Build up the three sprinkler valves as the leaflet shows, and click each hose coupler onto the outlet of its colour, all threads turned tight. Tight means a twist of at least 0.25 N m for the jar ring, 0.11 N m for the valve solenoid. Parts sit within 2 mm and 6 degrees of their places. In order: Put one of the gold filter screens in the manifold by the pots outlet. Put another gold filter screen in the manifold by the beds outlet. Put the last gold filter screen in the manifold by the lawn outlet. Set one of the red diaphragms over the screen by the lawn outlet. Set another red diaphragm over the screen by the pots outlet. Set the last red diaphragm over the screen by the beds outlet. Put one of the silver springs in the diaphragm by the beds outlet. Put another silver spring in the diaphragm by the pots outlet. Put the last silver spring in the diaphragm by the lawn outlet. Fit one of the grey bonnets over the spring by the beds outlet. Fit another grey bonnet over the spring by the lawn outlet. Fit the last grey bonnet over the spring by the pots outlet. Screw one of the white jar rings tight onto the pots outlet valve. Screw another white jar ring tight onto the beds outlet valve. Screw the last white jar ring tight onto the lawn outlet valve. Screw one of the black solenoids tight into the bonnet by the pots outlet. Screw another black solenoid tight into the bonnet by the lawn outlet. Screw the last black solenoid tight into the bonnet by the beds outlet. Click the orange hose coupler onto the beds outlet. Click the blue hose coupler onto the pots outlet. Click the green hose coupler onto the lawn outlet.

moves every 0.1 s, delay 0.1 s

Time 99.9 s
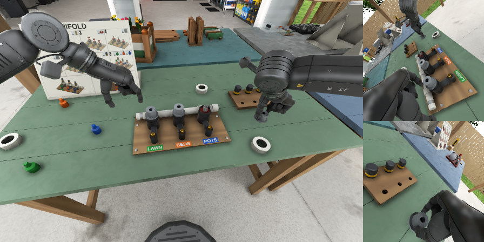C549 R572590339500600500588500547016t514525624i515567625m506545563r490541557l479541552e612526282 L452575335500600502404501472049t515497624i515410625m507457574r490460566l478461560e380546273 E494541

R463484504500481500500 L452499492499481500500
R463486504501481501500 L454499492500481500500
R463488503500481501500 L455500492500481501500
R463489503500481501500 L457502493500482501500
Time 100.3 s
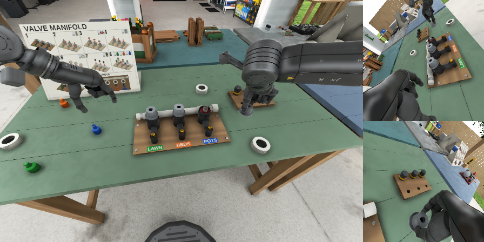C549 R556584342500600500572500570016t514525624i515567625m506545563r490542556l478542551e606521286 L432575332500600501416501446049t515497624i515410625m507457574r490460566l478461560e370547258 E494541

R462489504500480500500 L458503492500482500500
R460490505500480500500e482492510 L457505492499481500500
R458491504500481500500e478491511 L458507493499481500500
R457491504500482501500 L458509493500481500500
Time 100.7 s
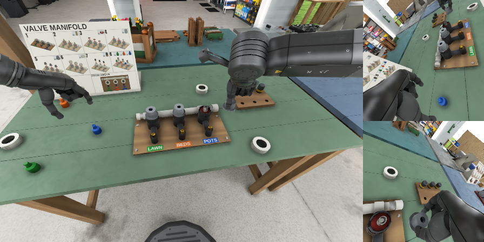C549 R538579344500600500547500588016t514525624i515567625m506545563r490542556l478542551e597517291 L412577329500600501435500424049t515497624i515410625m507457574r490460566l478461560e364549242 E494541

R458492505500483501500 L459510493500481500500
R468499504501487501500 L459511492500481501500
R482507501501492501500 L459512493500481501500
R494508500500496501500 L459512493500481500500
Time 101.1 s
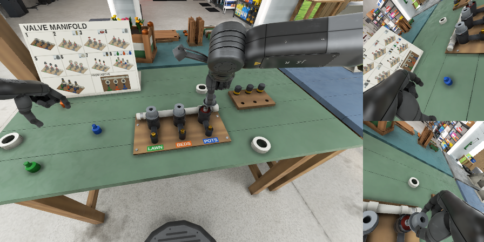C549 R523577346500600500528500596016t514525624i515567625m506545563r490542556l478542551e590516295 L397581327500600500455500410049t515497624i515410625m507457574r490460566l478461560e362550234 E494541

L458513493500481500500
L457513492500481500500
L454514491500481500500
L452514492500481500500
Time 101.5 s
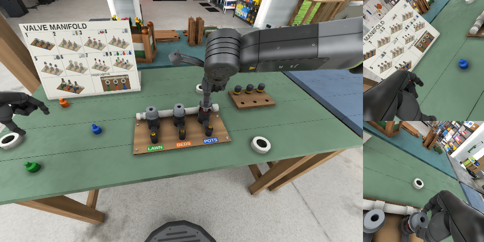C549 R521580346500600500525500597016t514525624i515567625m506545563r490542556l478542551e590517296 L379587324500600500481500402049t515497624i515410625m507457574r490460566l478461560e361551225 E494541

L451515492500481501500
L453515492500483501500
L455515492500485500500
L467514494500489500500
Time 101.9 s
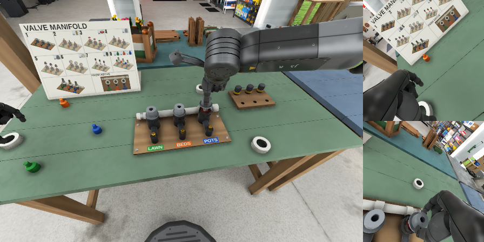C549 R521580346499600500525500597016t514525624i515567625m506545563r490542556l478542551e590517296 L359594321500600500508500400049t515497624i515410625m507457574r490460566l478461560e361552219 E494541

L479512496500492501500
L491507497500496501500
hold
L501499499
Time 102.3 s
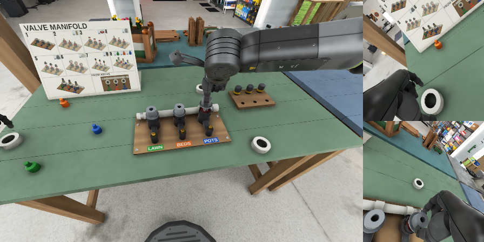C549 R521580346499600500525500597016t514525624i515567625m506545563r490542556l478542551e590517296 L348600319500600500520500402049t515497624i515410625m507457574r490460566l478461560e361552218 E494541

hold
hold
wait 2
R502499499 L503497499
R503500499 L504496500
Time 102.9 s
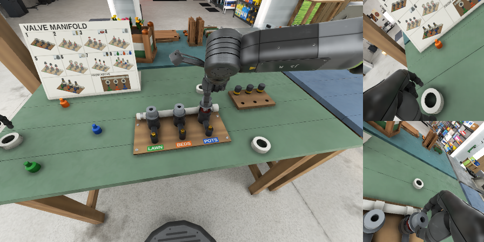C549 R522580346499600500525500597016t514525624i515567625m506545563r490542556l478542551e590517296 L348600319500600500520500402049t515497624i515410625m507457574r490460566l478461560e361552218 E494541

hold
hold
hold
R501503499502501499500
R501507500503502499500
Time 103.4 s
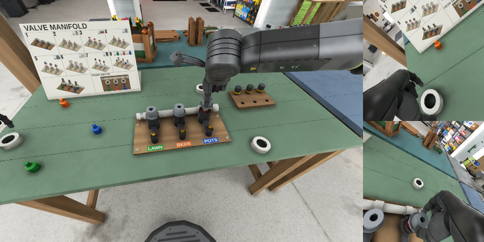C549 R522580346499600500525500597016t514525624i515567625m506545563r490542556l478542551e590518296 L349599319500600500520500402049t515497624i515410625m507457574r490460566l478461560e361552218 E494541

R501509500
R501509499
R501509499
R501508499
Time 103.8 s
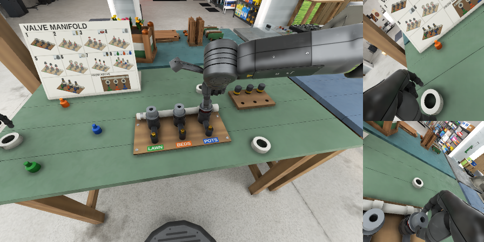C549 R522584346501600502526498596016t514525624i515567625m506545563r490542556l478542551e590519297 L349599319500600500520500402049t515497624i515410625m507457574r490460566l478461560e361552218 E494541

R501504499
hold
hold
Rt502513497i502487497r500501500
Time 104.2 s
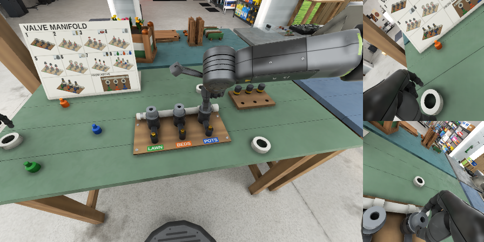C549 R522586346500600502526498596016t514525624i515567625m506545563r490542556l478542551e589520297 L349599319500600500520500402049t515497624i515410625m507457574r490460566l478461560e361552218 E494541

Rt501505499i501495499
Rt500499500i500501500r500499500
Rt500499500i500501500r500499500
Rt500498500i500501500
Rt500498500i500502500
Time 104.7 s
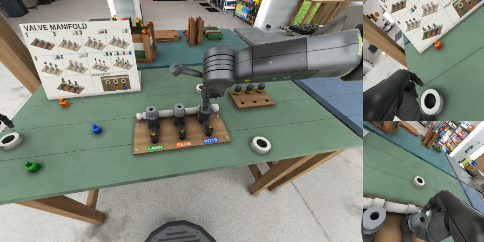C549 R522586346500600502526498596020t515522624i515570626m506545563r490542556l478542551e589520297 L349599319500600500520500402049t515497624i515410625m507457574r490460566l478461560e361552218 E494541

Rt500494500i500506500m500500502r500500501l500499501
Rt500490500i500511500m500499506r500498503
Rt500486500i500515500m500498507r500499506l501498505
Rt500485500i500515500m500499507r500499504l500499504
Rt500490500m500500506r500500503l501498504
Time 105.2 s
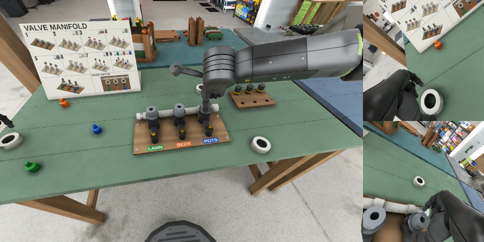C549 R522586346500600502526498596038t514511624i515583626m506543569r490540561l479540554e589520297 L349599319500600500520500402049t515497624i515410625m507457574r490460566l478461560e361552218 E494541

Rr500500502l501498503
Rr500500502l501499503
Rm500500501r500500502
R502498499r500500502
R503492499500499500500r500500502l500500501
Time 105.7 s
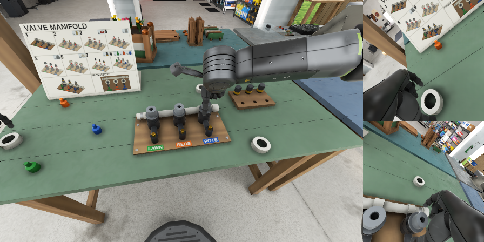C549 R522586346500600502526498596049t515503624i515590626m506543574r490540564l479538558e589520297 L349599319500600500520500402049t515497624i515410625m507457574r490460566l478461560e361552218 E494541

R506487496500498500500
R517491489500493500500
R530500481500488500500l500501501
R539507476500485500500
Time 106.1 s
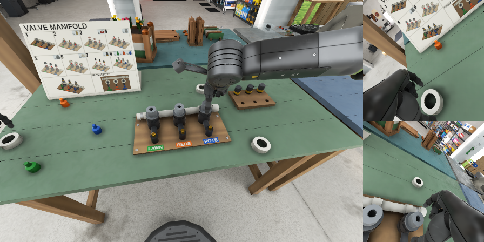C549 R527583343501600502520498598049t514503624i515590626m506543574r490540566l479538559e599520292 L349599319500600500520500402049t515497624i515410625m507457574r490460566l478461560e361552218 E494541

R540511475499483500500
R539512476499482500500
R536511477499482500500e545524457
R536511477499482500500e541526453
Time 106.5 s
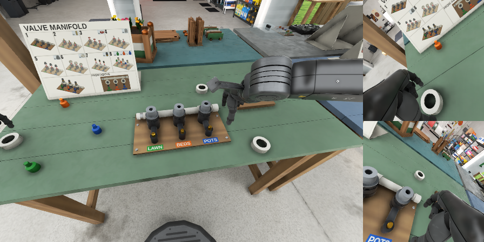C549 R542588334500600502496498600049t514503624i515590626m506543574r490540566l479539560e618530276 L349599319500600500520500402049t515497624i515410625m507457574r490460566l478461560e360552218 E494541

R536511477500482500500
R537511477500482500500
R538512476499482500500
R537512477499484500500
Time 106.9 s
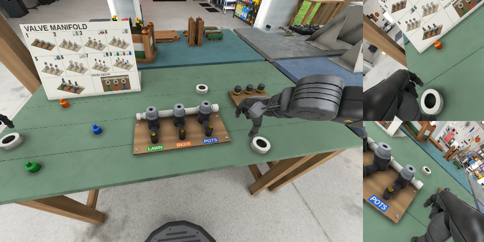C549 R556592325500600501471499596049t514503624i515590626m506543574r490540566l479539560e632544255 L349599320500600500520500402049t515497624i515410625m507457574r490460566l478461560e360552218 E494541

R535513479499485500500
R526513485500489499500
R517512491500493499500
R507507496
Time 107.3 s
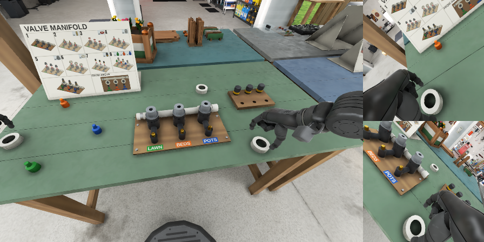C549 R568598317500600501454499589049t514503624i515590626m506543574r490540566l479539560e635555239 L349599320500600500520500402049t515497624i515410625m507457574r490460566l478461560e360552219 E494541

hold
hold
hold
hold
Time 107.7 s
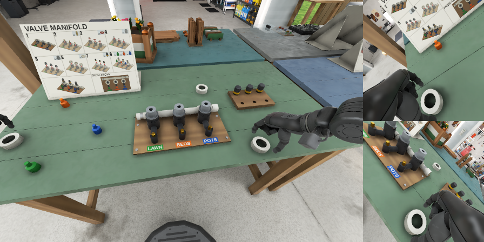C549 R569599316500600501452500588049t514503624i515590626m506543574r490540566l479539560e635556238 L349599320500600500520500402049t515497624i515410625m507457574r490460566l478461560e360552218 E494541

R500500501
hold
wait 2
R501506500
R501512500
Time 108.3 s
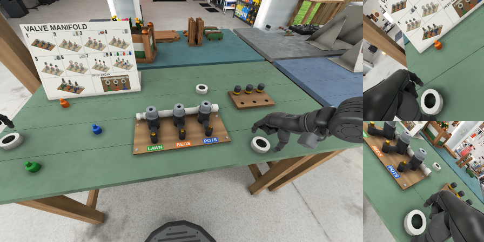C549 R569599317500600501452500588049t514503624i515590626m506543574r490540566l479539560e635555238 L349599320500600500520500402049t515497624i515410625m507457574r490460566l478461560e360552218 E494541

R501515500499500501500
R500513500
R500508500
hold
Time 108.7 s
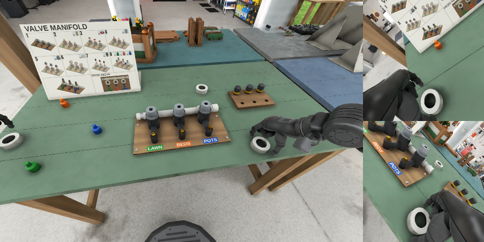C549 R569605317499600500452500588049t514503624i515590626m506543574r490540566l479539560e635556238 L349599320500600500520500402049t515497624i515410625m507457574r490460566l478461560e360552218 E494541

hold
hold
Rt500505500i500497500
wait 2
Rt500504500i500497500
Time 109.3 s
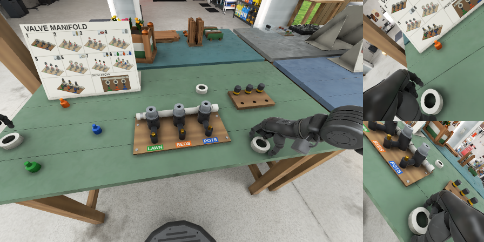C549 R569605317499600500452500588045t515506624i515588626m506543574r490540566l479539560e635556238 L349599320500600500520500402049t515497624i515410625m507457574r490460566l478461560e360552218 E494541

Rt500504500
Ri500497500
Rt500504500i500497500
Ri500497500
Rt500503500i500496500
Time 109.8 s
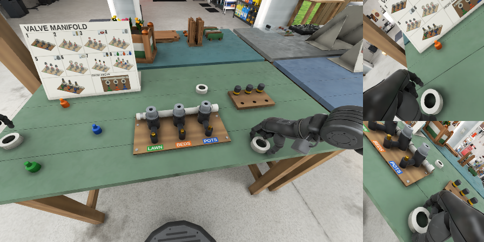C549 R569605317499600500452500588038t515511624i515584626m506543574r490540566l479539560e635556238 L349599320500600500520500402049t515497624i515410625m507457574r490460566l478461560e360552218 E494541

Rt500499500
Rt501503500l500500499
Rt501510499i501492499m500500497r500500498l500500497
Rt501516498i501488498r500500497
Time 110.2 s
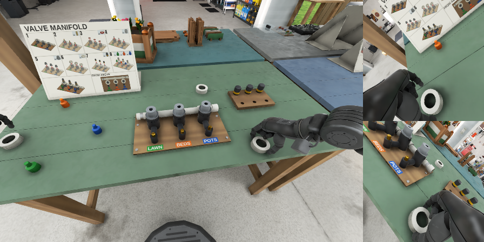C549 R569605317499600500452500588036t515512624i515582626m506543574r490540566l479539560e635556238 L349599320500600500520500402049t515497624i515410625m507457574r490460566l478461560e360552218 E494541

Ri501488499m500500497l501500497
R499496501t501516498i501485498m500500497r500500497l501501498
R497489502500499500500m500500497r500500497l501501498
R491480506m500500497l500500498
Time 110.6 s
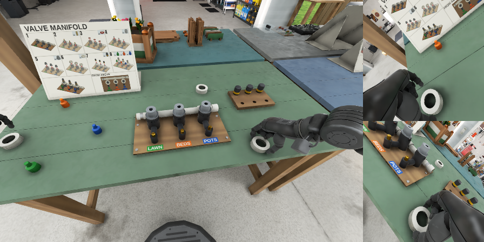C549 R569605317499600500452500588033t515514624i515582625m506543570r491540562l479540556e635555239 L349599320500600500520500402049t515497624i515410625m507457574r490460566l478461560e360552218 E494541

R482474512500498500500m500500497r500500497l500500498
R474470517500497499500
R469467520500495499500m500500497r500501497l500501498
R465466522500495500500
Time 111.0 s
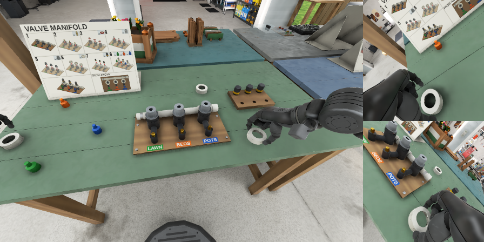C549 R563595321500600500450500587033t515514624i515581625m506544567r491540559l479540554e634549248 L349599320500600500520500402049t515497624i515410625m507457574r490460566l478461560e360552218 E494541

R464467522500495501500
R463470523500495500500m500501498r499501499l500501498
R462474524501495500500e474468538
R459480526501495500500
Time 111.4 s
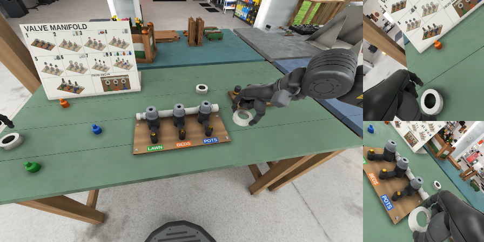C549 R546581331501600500443501582034t515514624i515581625m506544564r490541557l479541551e623533270 L349599320500600500520500402049t515497624i515410625m507457574r490460566l478461560e360552218 E494541

R458487527500496500500m500501499r500502499
R459494525500496501500
R461498523501496501500
R471502518
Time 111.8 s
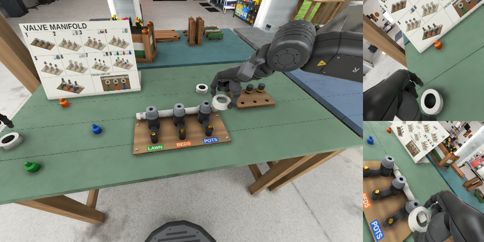C549 R529576342500600499438501578034t515514624i515581625m506545562r490543556l478542551e610525284 L349599319500600500520500402049t515497624i515410625m507457574r490460566l478461560e361552218 E494541

R484507511501499500500
R495509504
hold
hold
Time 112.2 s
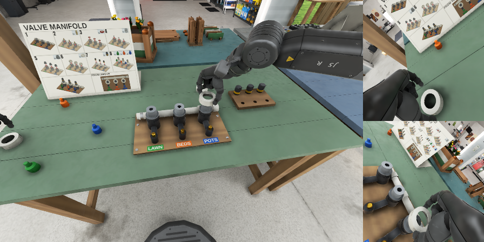C549 R522579346501600500436500577034t515514624i515581625m506545562r490543556l478542551e606525288 L349599319500600500520500402049t515497624i515410625m507457574r490460566l478461560e361552218 E494541

hold
hold
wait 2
R502499498
hold
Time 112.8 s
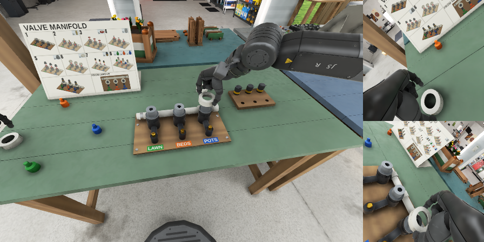C549 R522579346501600500436500577034t515514624i515581625m506545562r490543556l478542551e606526288 L349599319500600500520500402049t515497624i515410625m507457574r490460566l478461560e361552218 E494541

hold
hold
R502504499499500501500
R502509499
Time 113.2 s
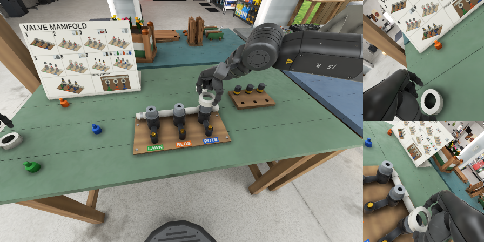C549 R522579346500600500436500577034t515514624i515581625m506545562r490543556l478542551e606526288 L349599319500600500520500402049t515497624i515410625m507457574r490460566l478461560e361552218 E494541

R502512499
R501512498t500515498e499500501
R500513498e498501502
R500513499
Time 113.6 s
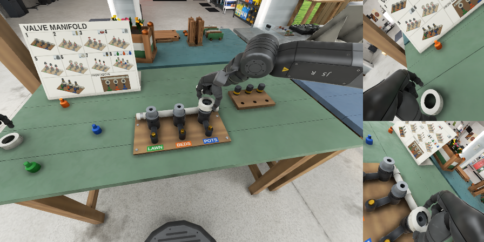C549 R522585346500600500437500577034t514514624i515581625m506545562r490543556l478542551e606527289 L349599320500600500520500402049t515497624i515410625m507457574r490460566l478461560e361552218 E494541

R501512499
R502508500500502500500
R502504499499516500500e497503504
R501501499500531500500e491501508
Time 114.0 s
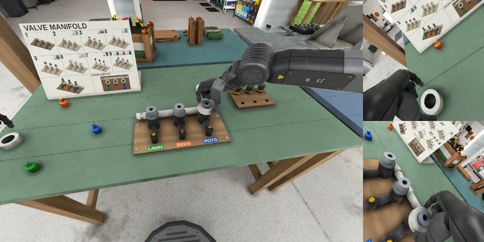C549 R522589346500600499443501582034t514515624i515581625m506545562r490543556l478542551e606529290 L349599319500600500520500402049t515497624i515410625m507457574r490460566l478461560e361552218 E494541

R501500499500541500500
R501500499500545500500 L501499499
R501500499500547500500
R501500499500547500500e463485518
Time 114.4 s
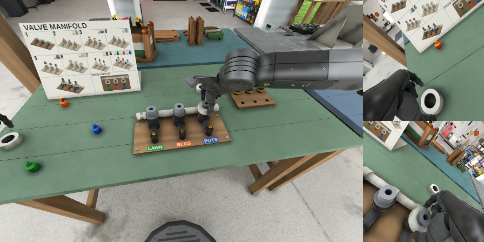C549 R522589346499600499492501600034t514515624i515581625m506545562r490543556l478542551e600527294 L349599319500600500520500402049t515497624i515410625m507457574r490460566l478461560e361552218 E494541

R501500499500534500500
R502500499500516500500
R502500499500504500500
hold
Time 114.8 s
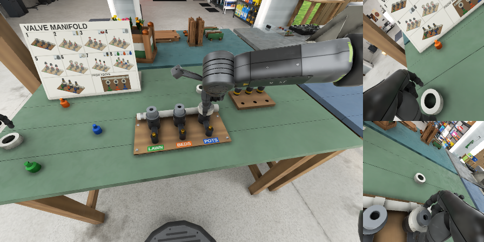C549 R522589346499600500530501595034t514514624i515581625m506545562r490543556l478542551e590523299 L349599319500600500520500402049t515497624i515410625m507457574r490460566l478461560e361552218 E494541

hold
R501500496t501510499i500490499
R501500491500499499500t500502500i500498500
R510500483500496499500t500499500i500500501
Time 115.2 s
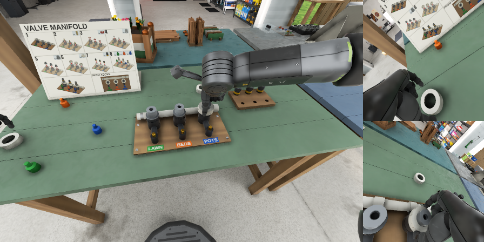C549 R522589345499600500530500595034t515516624i515584625m506545562r490543556l478542551e590523299 L349599319500600500520500402049t515497624i515410625m507457574r490460566l478461560e361552218 E494541

R519500475500493500500t499496500i500499500
R517499468500491501500t499495500i500496500
R504500466500490500500t500496500i501495500
R488499470499490500500t500494500i501498500m500499503r500499502l500499501
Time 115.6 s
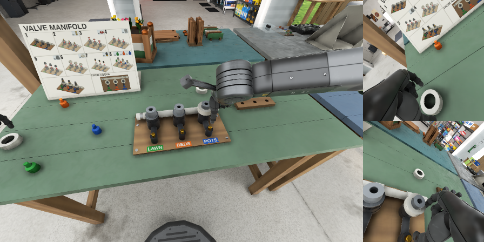C549 R527590336500600501522500598040t514512624i514589625m506545562r490543556l478542551e597524294 L349599319500600500520500402049t515497624i515410625m507457574r490460566l478461560e360552218 E494541

R477499479499490500500t501495500i502498501m500499506r500497503l500498505
R470499494500489501500r500499505l500499504e481495509
R470500509500489501500i504503501m500500506r500499503l501498504
R479500522500490500500i503508500m500500506r500500502l501499504
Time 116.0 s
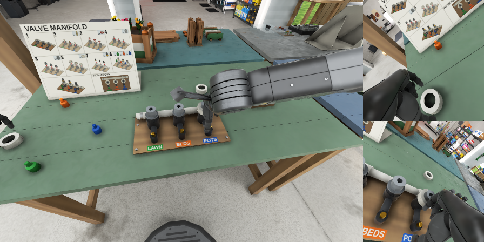C549 R519589330500600501509499600040t515507624i515579626m506544568r490541560l478540555e595522296 L349599320500600500520500402049t515497624i515410625m507457574r490460566l478461560e361552219 E494541

R492500530499490500500i501511500m500499505r500500502l501499504
R508500532500490501500i499512499r500500502
R522499528500491501500i499510499r500500502
R532499516500492501500i499507499r500500502l500500501
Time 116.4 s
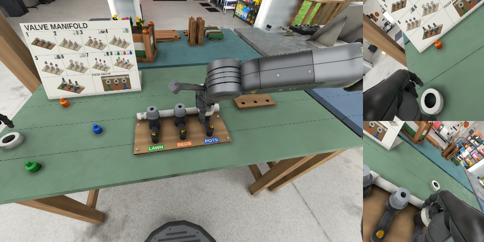C549 R519590341500600500494500600046t515507624i518591625m506543574r490541563l479539559e596525296 L349599319500600500520500402049t515497624i515410625m507457574r490460566l478461560e361552218 E494541

R536498503500491501500i498501499r500500502
R532498488501491500500i498499500r500500502
R524499478501491500500i497496500e528504476
R510499471500491500500i498495501r500499501
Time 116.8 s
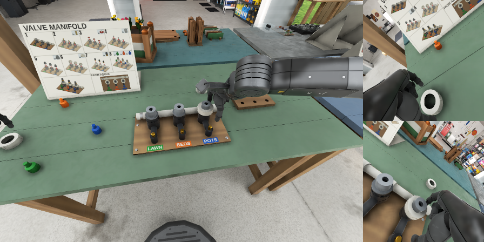C549 R530590340500600500484500599048t515507624i515596624m506543574r490541565l479539559e606528289 L349599319500600500520500402049t515497624i515410625m507457574r490460566l478461560e360552218 E494541

R497499469500491500500i500492501
R483499475500490500500i503490501
R472499484500489501500i503493501
R467500500499489500500i503500501
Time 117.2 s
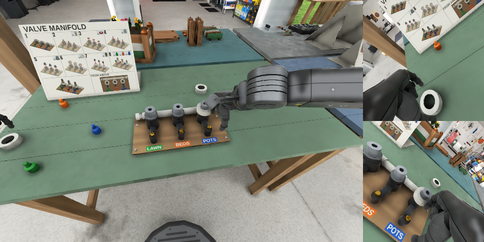C549 R528590330500600500472500596041t515507624i513582625m506543574r490540566l479539559e611529285 L348599320500600500520500402049t515497624i515410625m507457574r490460566l478461560e360552219 E494541

R472500515499490500500i502504501
R484500527500491500500i502507500
R498500533500491501500i500510500e493501506
R514500533500491501500i499511499e503503498
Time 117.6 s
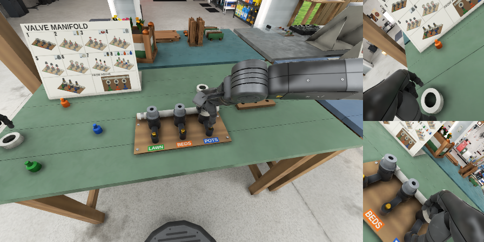C549 R519590336500600500459500591040t515507624i518581626m506543574r490540566l479539559e605528291 L349600320500600500520500402049t515497624i515410625m507457574r490460566l478461560e361552218 E494541

R527500528500492500500i497509499e514508491
R534500514501492500500e521510484
R535499500501492500500i498498500e526510478
R529498485500492500500i498495500
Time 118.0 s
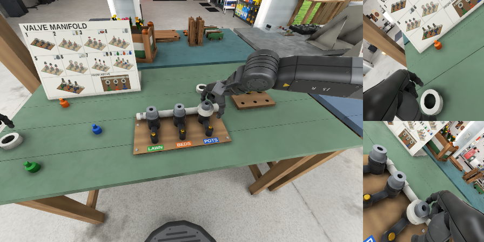C549 R529590344500600500448500585048t515507624i516595625m506543574r490540566l479539559e609531287 L349599319500600500520500402049t515497624i515410625m507457574r490460566l478461560e361552218 E494541

R520498475500491501500i499492501
R505499470500491501500i500490501
R490499470500490500500i503491501
R475499479500489500500i503496501
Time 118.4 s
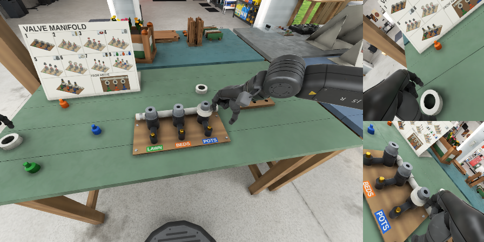C549 R535590335499600500439500579042t515507624i512585625m506543574r490540566l479539559e618535278 L348599319500600500520500402049t515497624i515410625m507457574r490460566l478461560e360552218 E494541

R469499493500490500500i503501501
R470500508499491500500i502504501
R476500521499491500500i501509500e476493524
R489500532500491500500i500511500
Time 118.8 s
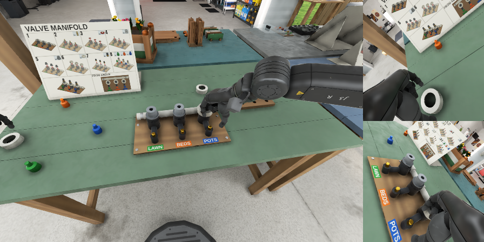C549 R523590335500600499427501569040t515507624i517579626m506543574r490540566l479539559e612533286 L349599320500600500520500402049t515497624i515410625m507457574r490460566l478461560e361552219 E494541

R500500535501492500500i498511499
R504500528501495501500i497507499
R501499517i498502499
R498499506500500500500i499498500
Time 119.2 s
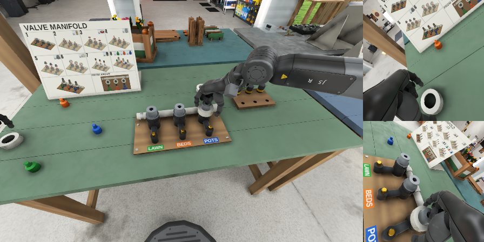C549 R523591345500600500422500562046t515507624i516591625m506543574r490540566l479539559e609533288 L349599319500600500520500402049t515497624i515410625m507457574r490460566l478461560e361552218 E494541

Ri499495500
R499498499
hold
hold
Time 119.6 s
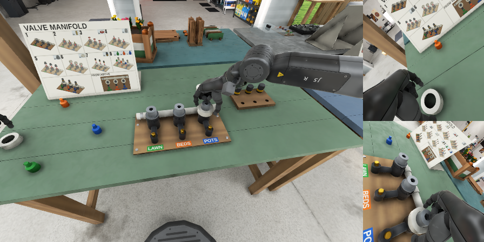C549 R522590346500600499422500563043t515507624i515587625m506543574r490540566l479539559e607533290 L349599319500600500520500402049t515497624i515410625m507457574r490460566l478461560e361552218 E494541

Rt500505500i500494500
hold
R500499500t500505500i500494500
Rt500504500i500499500
